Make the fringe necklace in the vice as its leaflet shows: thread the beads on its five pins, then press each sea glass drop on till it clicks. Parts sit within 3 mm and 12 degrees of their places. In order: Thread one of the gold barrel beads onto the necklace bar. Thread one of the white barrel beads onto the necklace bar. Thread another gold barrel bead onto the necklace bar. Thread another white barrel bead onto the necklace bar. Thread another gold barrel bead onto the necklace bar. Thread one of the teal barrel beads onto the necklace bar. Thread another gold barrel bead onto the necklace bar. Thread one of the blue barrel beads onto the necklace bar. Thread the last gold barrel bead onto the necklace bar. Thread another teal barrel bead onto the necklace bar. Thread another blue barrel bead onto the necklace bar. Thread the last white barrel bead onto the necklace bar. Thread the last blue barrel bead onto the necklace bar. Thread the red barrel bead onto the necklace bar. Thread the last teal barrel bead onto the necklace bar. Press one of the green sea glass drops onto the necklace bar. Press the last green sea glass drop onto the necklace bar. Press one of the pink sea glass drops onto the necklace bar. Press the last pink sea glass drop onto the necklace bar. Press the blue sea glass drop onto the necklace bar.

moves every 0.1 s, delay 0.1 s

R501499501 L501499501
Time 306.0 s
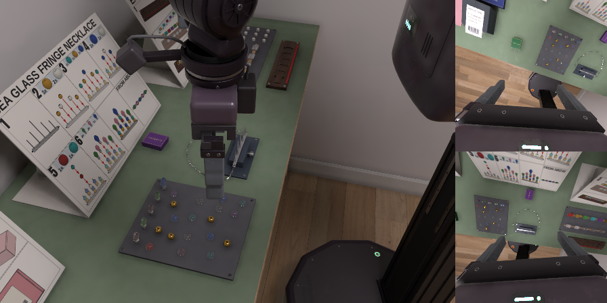C543 R478594452500600501501499600110e543515491 L495595346500600500501500600110e559516307

B500500495
R502500500 B500500482
B500500465
L502499502 B500500450
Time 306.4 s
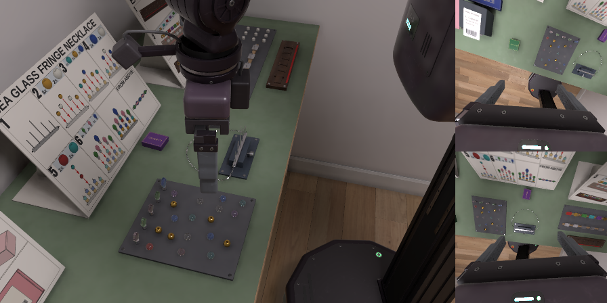C543 R481594459500600501506499600110e548515494 L492595352500600500506500600110e553516310

B500500440
B500500436
B500500437
B500500443
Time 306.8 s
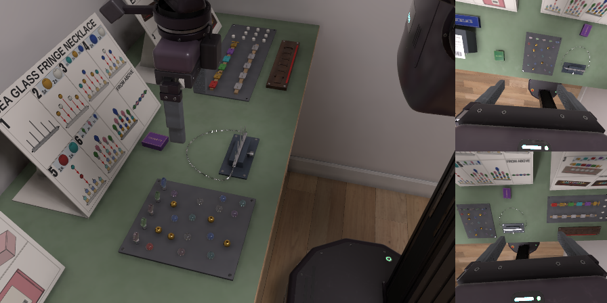C543 R492594484500600500525499597110e565515505 L483594377500600500525500597110e536516323

B500500453
B500500468
B500500485
hold
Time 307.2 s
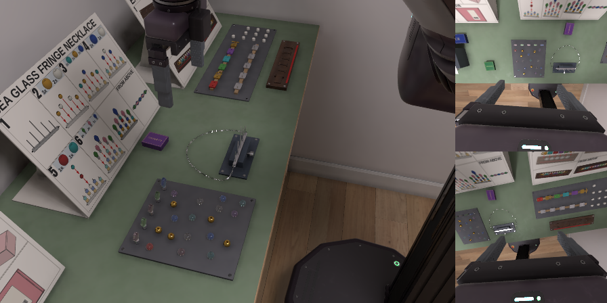C543 R501594496500600500535500594110e575515510 L481594391500600500535500594110e527516332

hold
hold
hold
hold
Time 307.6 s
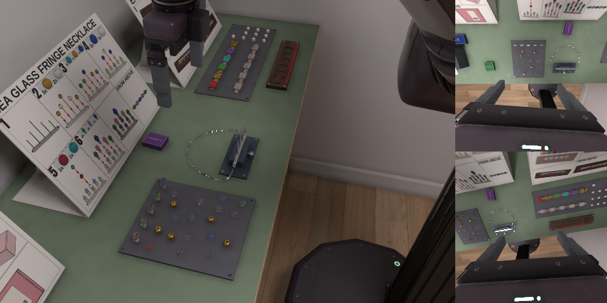C543 R500594495500600501535499594110e575515509 L481595390500600500535500594110e527516331

L502504501500506500460
L503510500500513500460
L504519499500516500460
L505528499500517501500
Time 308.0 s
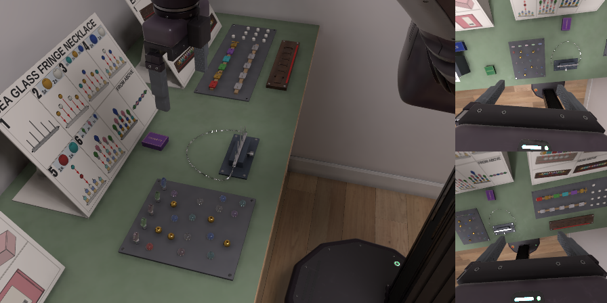C543 R501594495500600501535499594110e575515509 L481599390500600500550500587096e526518331

L506535498500517501460
L506539499500518500460
L506541500500518500460e486521498
L507541499500518500463e484528496
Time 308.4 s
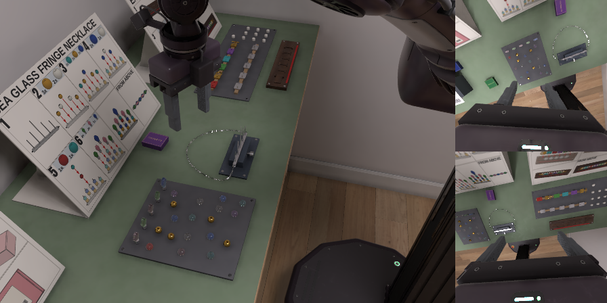C543 R501594495500600501535499594110e575515509 L484617390500600500571500570043e522525329

L507541499500519500500e484530496
L507540499501519500500e486528498
L506540499501518501500e488529497
L506540499500518501500e488530500
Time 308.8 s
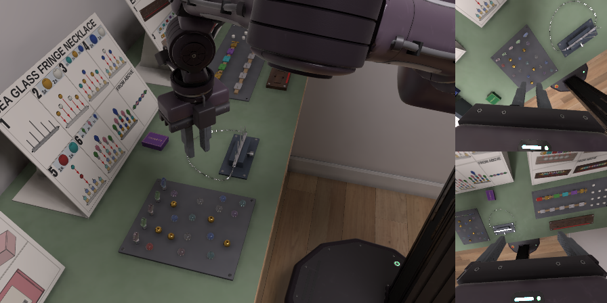C543 R500594495500600501535499594110e575515509 L486635389500600500588500547020e516538327

L507541498500518500500e489529502
L506541499500518500500e490529502
L506541500500518501500e491527504
L507540499500518501500e493528504
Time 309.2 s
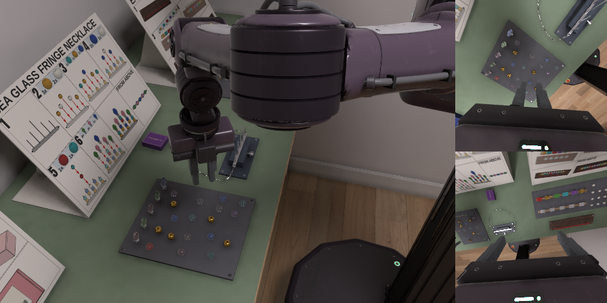C543 R500594495500600501535499594110e575514510 L488654389500600500598500520020e512550327

L507538499500518500500e495529501
L506536499501518500500e496526503
L505529499500517500500
L504522500500516501500
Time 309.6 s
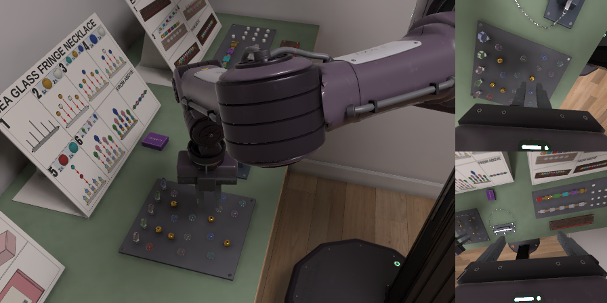C543 R500594495500600501535499594110e575515509 L490670388500600500600500493020e510561329

L503515501501515501500
Re497501499 L502509499500513500500e500510501
L502503499500508500500e500510501
hold
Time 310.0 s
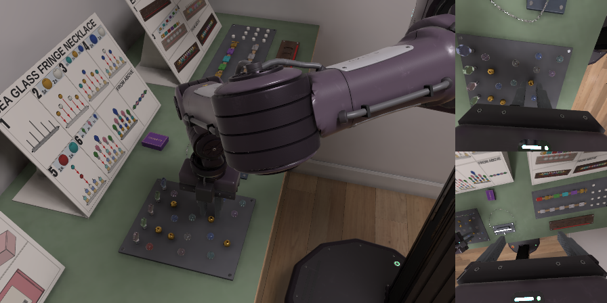C543 R501594495500600501535499594110e575515510 L491675388500600500597500474020e510564329

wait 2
L501499501
hold
L502498501
hold
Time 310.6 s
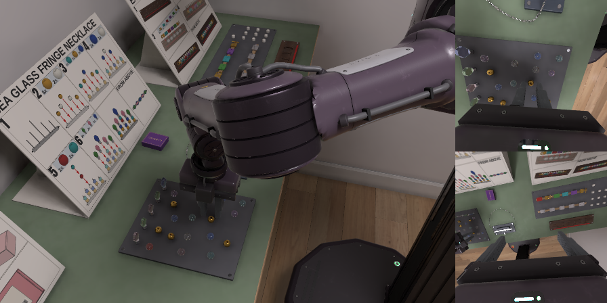C543 R500594495500600501535499594110e575515509 L491675388500600500597500474020e510564329

hold
hold
L501507500
L500514499
L500514499499501500500
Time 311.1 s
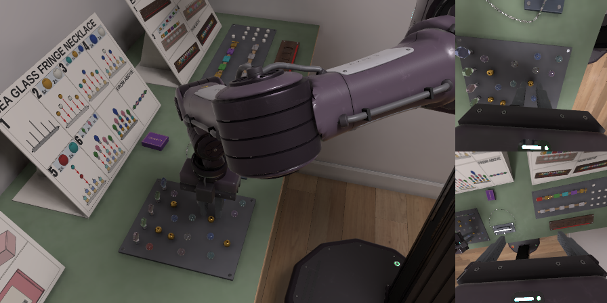C543 R501594495500600501535499594110e575515509 L491677388500600500597500474020e509566330

L501509499
L501504500
hold
hold
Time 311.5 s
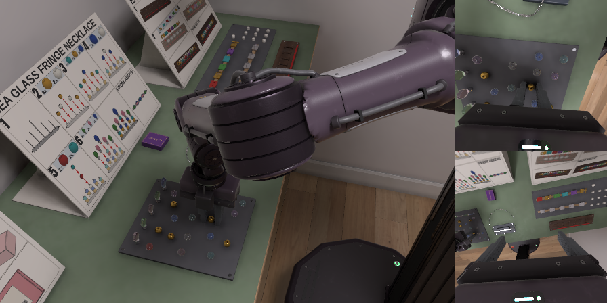C543 R500594495500600501535499594110e575515509 L491681388500600500596500473020e509567331

L501499500500500500479
L501499500
hold
hold
hold
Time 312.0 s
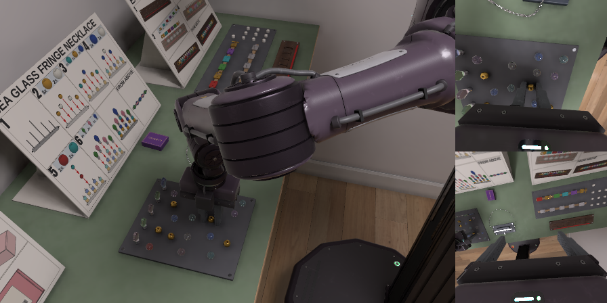C543 R500594495500600501535499594110e575515509 L491680388500600500596500473014e509567331

hold
L501498501
L502492502
L503484506
L507477518
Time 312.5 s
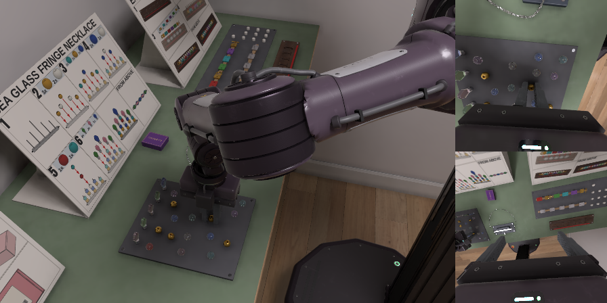C543 R500594495500600501535499594110e575515509 L491678389500600500596500473013e509566331

L511472531
L514473540e488491528
L516477546e487491536
L517481548e488496540
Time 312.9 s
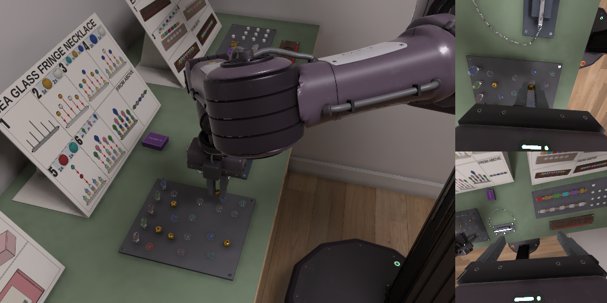C543 R501594495500600501535499594110e575514510 L496667403500600500596500473013e505562341

L517485547e490498541
L515489542e493499539
L513493535e495500532
L509499523
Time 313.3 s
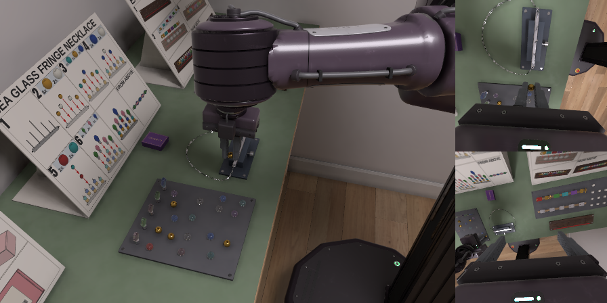C543 R501594496500600501535499594110e575515510 L502661423500600499596500473013e502561358

L505502513
L503502505
hold
L501500499
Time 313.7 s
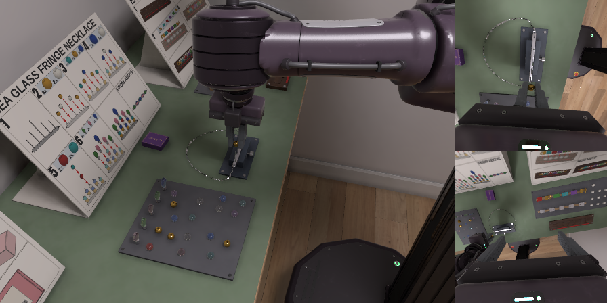C543 R501594496500600501535499594110e575515510 L504662428500600499596500473013e502562361

hold
L501500499
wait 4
L501500499
L501500498
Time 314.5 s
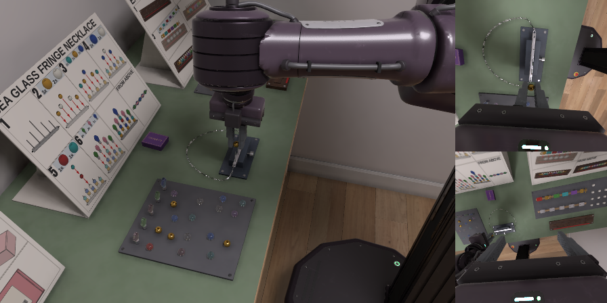C543 R501594496500600501535499594110e575515510 L504662428500600500596500473013e502562361

hold
hold
hold
L500504499501499500500
L499509499
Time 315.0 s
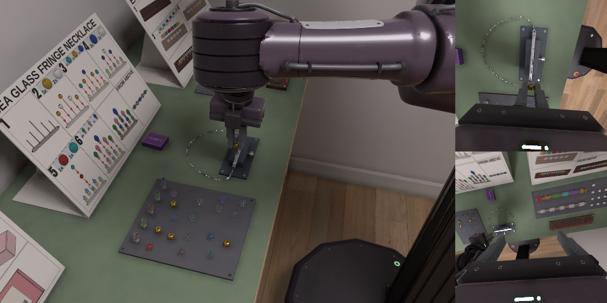C543 R501594496500600501535499594110e575515510 L504663428500600500596500473013e502563361

L499510499
L501508500
L501508500
L501510500
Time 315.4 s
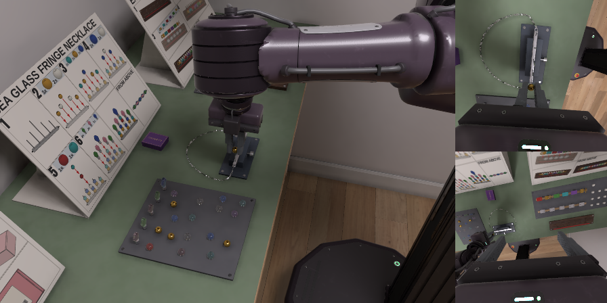C543 R501594496500600501535499594110e575515510 L504667428500600501597500474013e502565361

L501513498
L501513498
L500511498
L500508498500500501510
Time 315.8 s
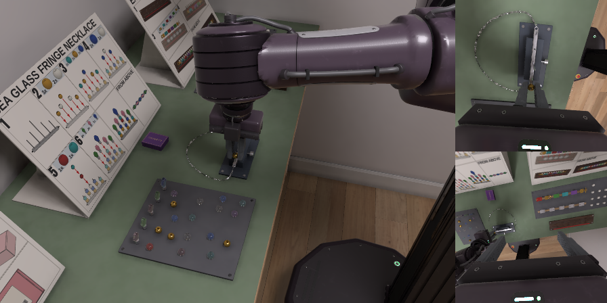C543 R501594496500600501535499594110e575515510 L504672428500600501597500474013e502569362

L501504498499500501508
hold
hold
hold
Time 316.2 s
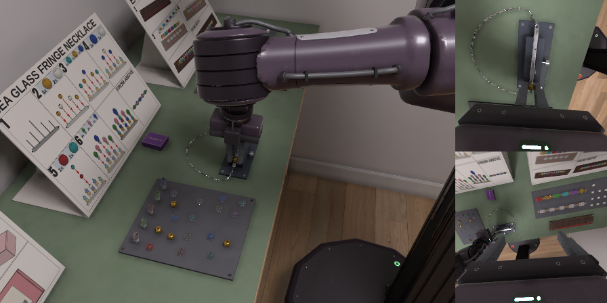C543 R501594496500600501535499594110e575515510 L504674428500600500597500474021e502569363

hold
hold
hold
hold
L500492500
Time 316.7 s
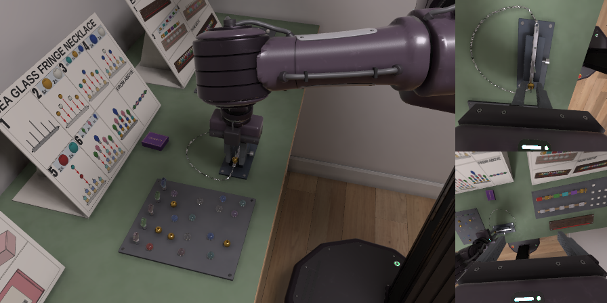C543 R501594496500600501535499594110e575515510 L504674427500600500597500474021e502569363

L499484499
L496475493e499485491
Re497501498 L491472484e500480482
L482481473
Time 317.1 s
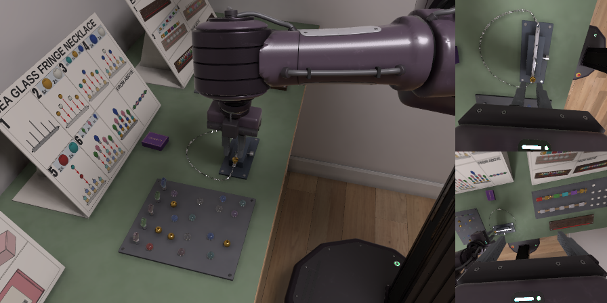C543 R501594496500600500535499594110e575515509 L501665424499600500597501474021e502563358

L475496464
L473511460
L473518463
L478521469
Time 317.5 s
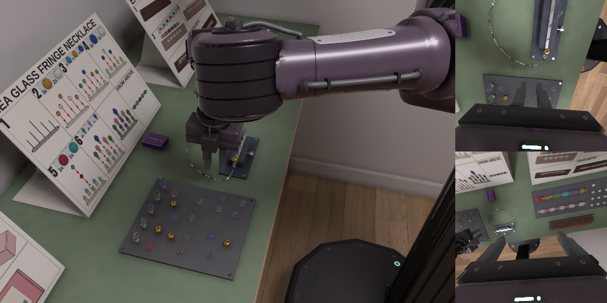C543 R500594495500600501535499594110e575515510 L489667408500600500597500474021e504563345

L484519476e502505492
L491514485
L496509493
L499504498
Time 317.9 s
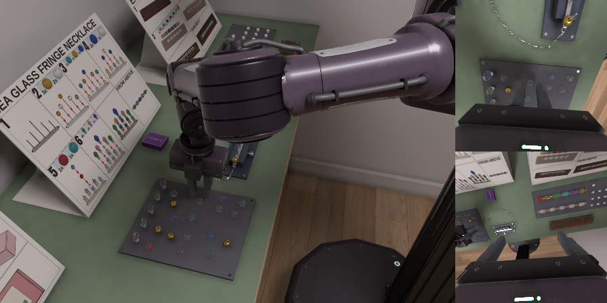C543 R501594495500600501535499594110e575515509 L484674401500600500597500474021e505565342

hold
hold
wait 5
L502507500
L502513500
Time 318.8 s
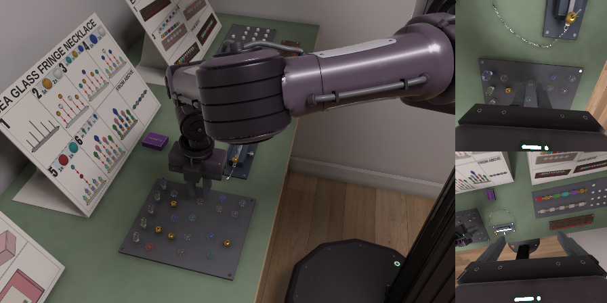C543 R501594495500600501535499594110e575515509 L484675401500600500597500474021e505566342

L501513500
L501508500501500500500
hold
L501500499500500500500
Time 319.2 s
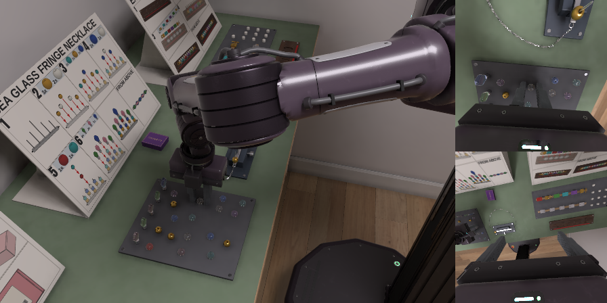C543 R500594495500600501535499594110e575515509 L484680401500600500597500474021e505568343

hold
L501499500500500500479
hold
hold
hold
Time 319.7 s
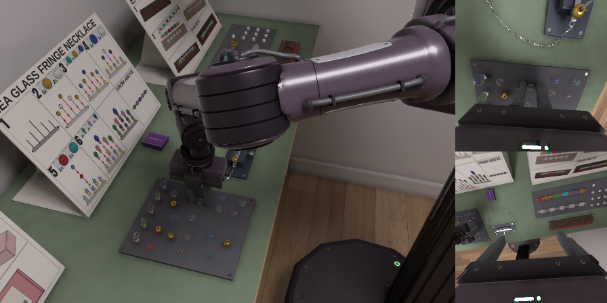C543 R500594495500600501535499594110e575515509 L484680401500600500597500474021e505568343

hold
hold
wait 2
L503498503
L506494507
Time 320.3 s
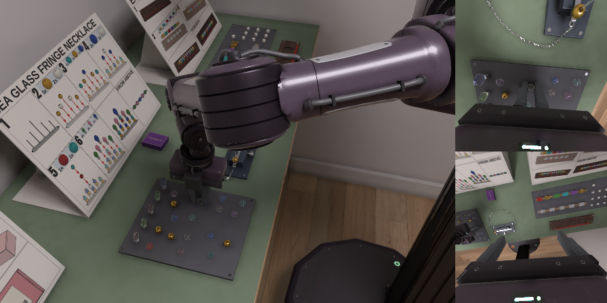C543 R500594495500600501535499594110e575515509 L484680401500600500597500474013e504568343

L511488515
L516481525
L521477532
L524475535e495490524
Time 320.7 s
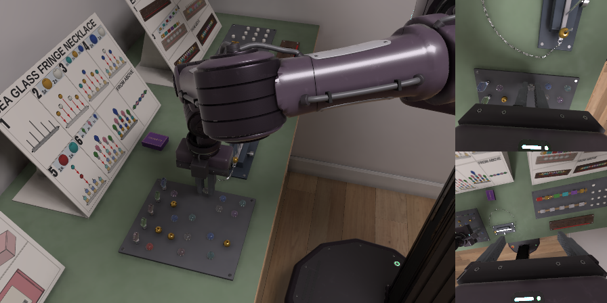C543 R500594495500600501535499594110e575515509 L490674409500600501597500474013e503566348

L525475536
L524475537
L523479533
L519483528
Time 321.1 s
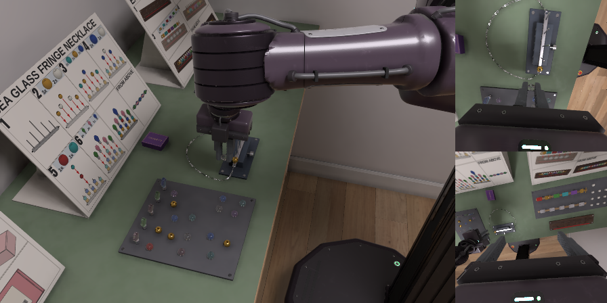C543 R501594496500600501535499594110e575514510 L500663425500600500597500474013e502563360

L515489521
L510495513
L506499506
L502501502
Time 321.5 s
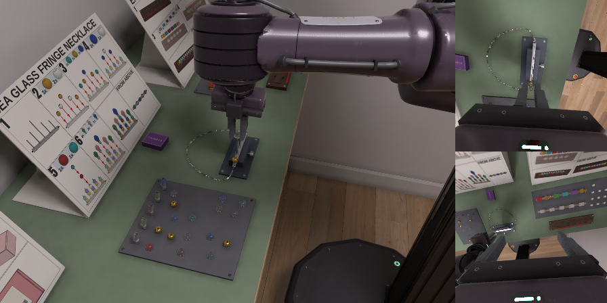C543 R501594496500600501535499594110e575514510 L506660434500600500597500474013e502563366

hold
L501500499
hold
hold
hold
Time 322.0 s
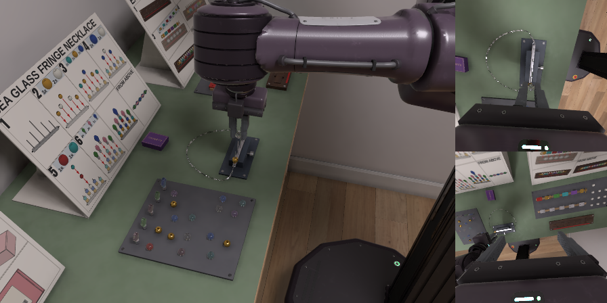C543 R501594496500600501535499594110e575514510 L506660434500600500597500474013e502563366

hold
hold
L500500499
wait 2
L501499499
hold
L501501499
L502505499
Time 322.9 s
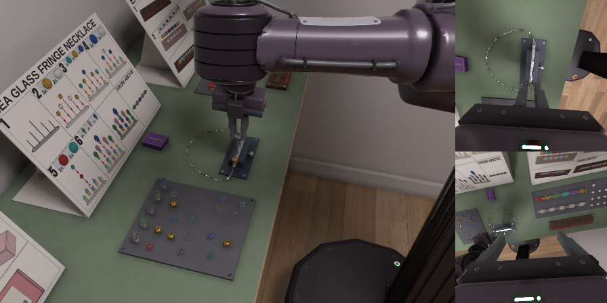C543 R501594496500600501535499594110e575514510 L506660434500600500597500474013e502563366

L502507500
L501507500
L501508499e499501507
L501510499500501500500e500502506
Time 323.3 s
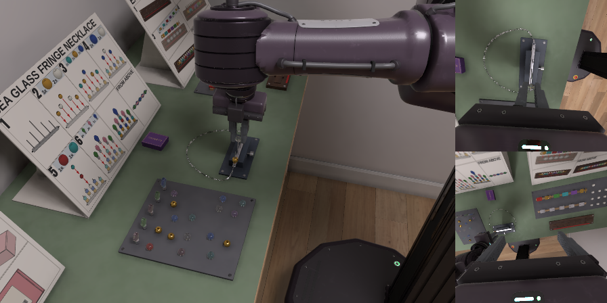C543 R501594496500600501535499594110e575515510 L506664434500600501597500474013e502564367

L501515499
L501521499500500500500
L501520498
L501514499
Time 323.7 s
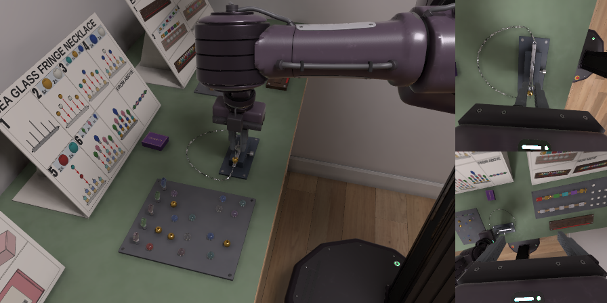C543 R501594496500600501535499594110e575515509 L506672434500600500596500473013e502568368

L501507499500500500510
L501502499499500500508
hold
hold
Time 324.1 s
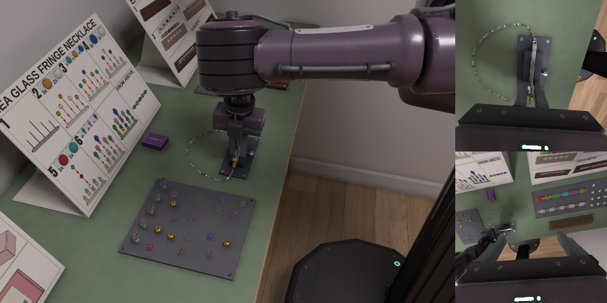C543 R501594496500600501535499594110e575515509 L506674434500600499596500473014e502570369

hold
L501499499
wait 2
L501493499
L500485499
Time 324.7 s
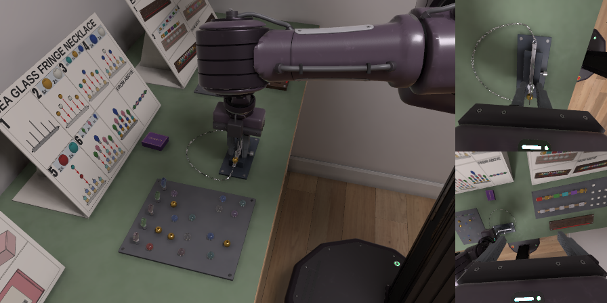C543 R501594496500600501535499594110e575515509 L506674434500600499596500473021e502569369

L498474497
L494467493
L484472483
L474483472e500486473
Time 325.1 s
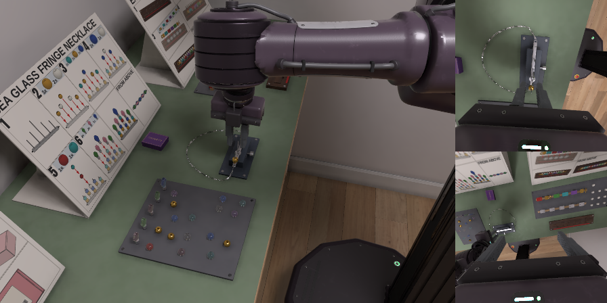C543 R501594496500600500535500594110e575515509 L503662432500600500596500473021e502563363

L468495467e501491471
L466505465e502498474
L467512465500500500500e502503477
L467515466e503504484
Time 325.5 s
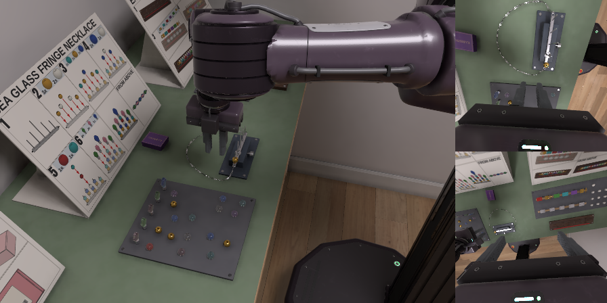C543 R500594495500600501535499594110e575514510 L489662417500600500596500473021e503561351

L469517468
L471518470
L475518474
L481516479
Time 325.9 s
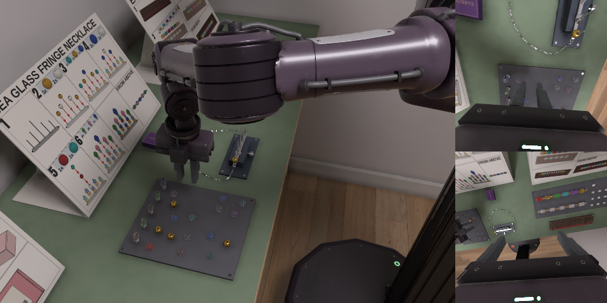C543 R501594495500600501535499594110e575514510 L475670403501600500596499473021e504564346

L488511487
L494508493
L498504498
hold
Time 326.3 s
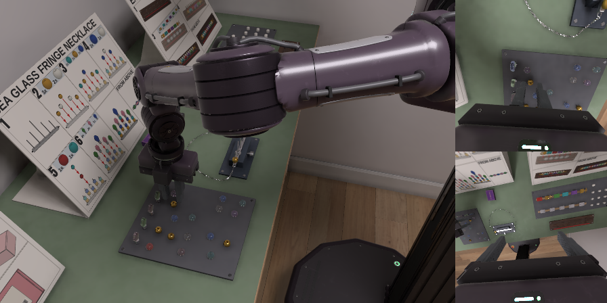C543 R500594495500600501535499594110e575514510 L469675398500600500596500473021e504566345

L502499500
hold
hold
hold
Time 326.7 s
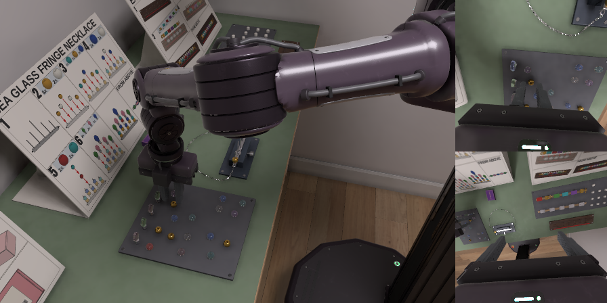C543 R500594495500600501535499594110e575514510 L470675398500600500596500473021e504566345

hold
L501498501
hold
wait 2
L502507500
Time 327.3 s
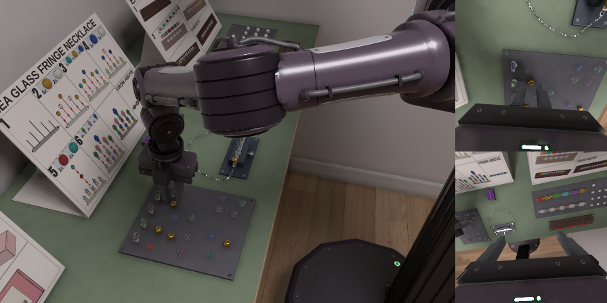C543 R501594495500600501535499594110e575514510 L469675399500600500596500473021e504566345

L502514500
L502514500
L501508500
L501503500
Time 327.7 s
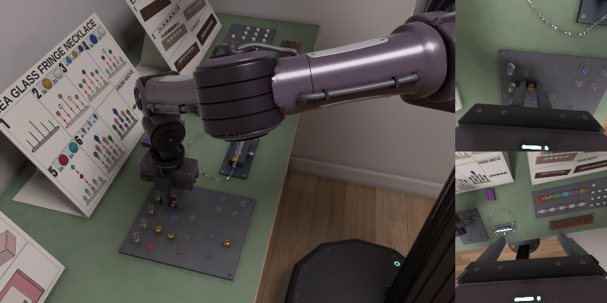C543 R500594495500600501535499594110e575514510 L470680399500600500596500473021e504569347

L501500500
hold
L501499500500500500479
hold
hold
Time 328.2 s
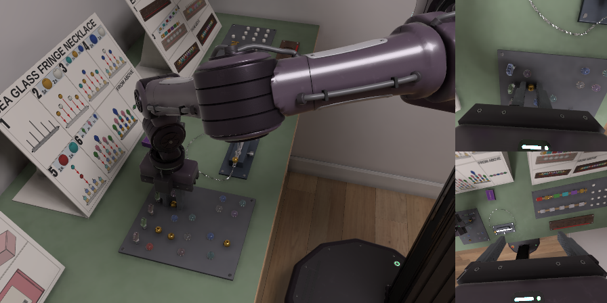C543 R501594495500600501535499594110e575514510 L470680399500600500596500473021e504569347

hold
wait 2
L502498500
L503493501
L505487504
